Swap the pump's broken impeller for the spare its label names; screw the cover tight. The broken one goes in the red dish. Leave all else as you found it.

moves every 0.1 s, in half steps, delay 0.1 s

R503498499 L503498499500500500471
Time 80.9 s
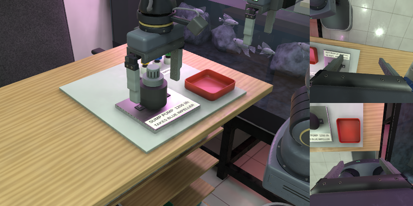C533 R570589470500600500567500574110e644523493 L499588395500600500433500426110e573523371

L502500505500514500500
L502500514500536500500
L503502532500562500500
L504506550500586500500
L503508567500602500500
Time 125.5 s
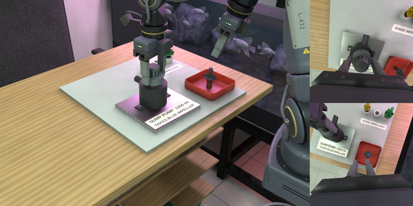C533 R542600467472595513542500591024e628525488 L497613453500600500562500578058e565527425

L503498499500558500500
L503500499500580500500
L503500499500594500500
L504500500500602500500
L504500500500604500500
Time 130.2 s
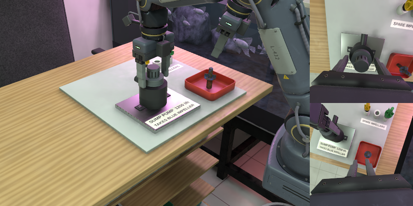C533 R542601467472595513542500591024e628525488 L497614452500600500570500571081e543530394

hold
L502492501
L503480499
L503462499
L503442499
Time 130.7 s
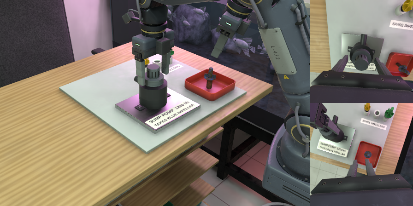C533 R541600467472595513542500591024e628525488 L497612452500600500570500571081e543530393

L507434499
L516438494
L530448483
L546458470
L549468469
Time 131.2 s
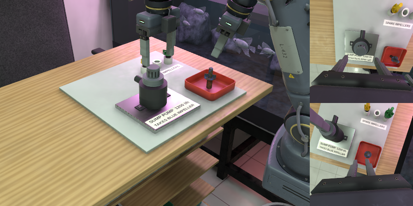C533 R541600467472595513542500591024e628525488 L502596450500600500570500571081e549528389

L537480477
L524488487
L514494493
L508496497
hold
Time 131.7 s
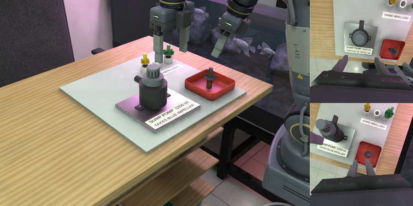C533 R542600467472595513542500591024e628525488 L509592445500600500570500571081e556525383

hold
hold
hold
hold
hold
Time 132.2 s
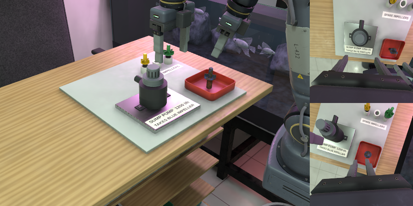C533 R542600467472595513542500591024e628525488 L509592445500600500570500571081e556525383

hold
hold
hold
hold
hold
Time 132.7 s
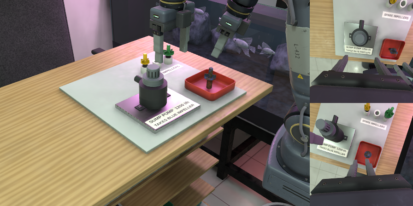C533 R542600467472595513542500591024e628525488 L509592445500600500570500571081e556525383

done
